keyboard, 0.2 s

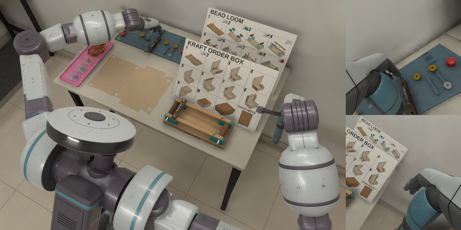R 331 942 547, -1 100 0, 47 0 88, 119, tips 21 -14 152, 30 130 154, 6 130 155. L -158 1206 1218, 1 100 1, -48 1 -88, 84, tips 21 13 152, 22 -129 153, 8 -54 93. Base. Camera 2068, -4 85 53, 100 5 0

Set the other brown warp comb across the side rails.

L> d1 f3 w7
